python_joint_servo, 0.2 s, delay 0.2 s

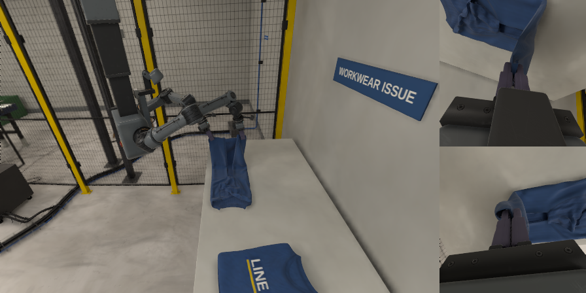R joints 131 36 -131 68 -79 26 -33, 620 -402 1066, 22 -7 -97, -51 -86 -5, 6. L joints 119 -21 -90 66 -67 12 -23, 443 -295 1065, 28 -38 -88, 50 84 -21, 7. Torso joints 299. Base. Camera -118 -1419 1713, 42 76 -49, 86 -50 -5
right.servo_j([2.282, 0.630, -2.287, 1.191, -1.375, 0.451, -0.579])
right.gripper.move(0.006)
left.servo_j([2.077, -0.370, -1.578, 1.145, -1.174, 0.208, -0.398])
left.gripper.move(0.007)
torso.move(0.299)
base.move(0.000, 0.000, 0.000)

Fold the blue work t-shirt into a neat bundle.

right.servo_j([2.279, 0.627, -2.284, 1.189, -1.372, 0.453, -0.574])
right.gripper.move(0.005)
left.servo_j([2.077, -0.364, -1.579, 1.150, -1.177, 0.207, -0.400])
left.gripper.move(0.006)
base.move(-0.045, -0.075, 0.000)
